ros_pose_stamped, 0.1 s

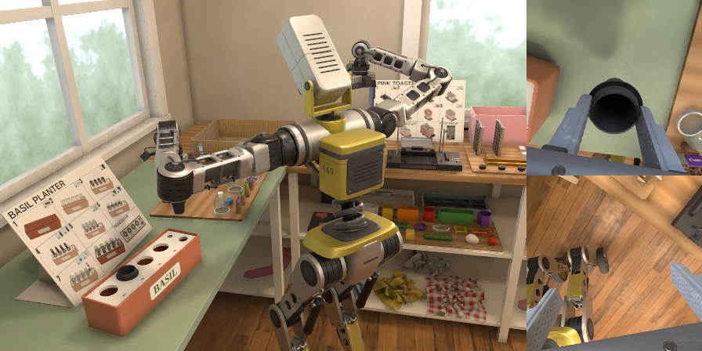R 281 -350 1116, 0 0 -100, 0 -100 0, 110. L 267 421 973, 0 0 -100, 63 -78 0, 46. Base. Camera -1021 865 1583, 79 -47 -39, -53 -85 -6
right_pose: {position: {x: 0.2810, y: -0.3495, z: 1.1165}, orientation: {x: -1.000, y: 0.000, z: 0.000, w: 0.001}}
right_gripper: {position: 0.1100}
left_pose: {position: {x: 0.2669, y: 0.4208, z: 0.9734}, orientation: {x: 0.942, y: 0.334, z: 0.000, w: 0.001}}
left_gripper: {position: 0.0456}
base: {forward: 0.0000, left: 0.0000, turn_left: 0.000}

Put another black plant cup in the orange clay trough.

left_pose: {position: {x: 0.2281, y: 0.4566, z: 0.9842}, orientation: {x: 0.945, y: 0.326, z: -0.001, w: 0.000}}
left_gripper: {position: 0.0381}
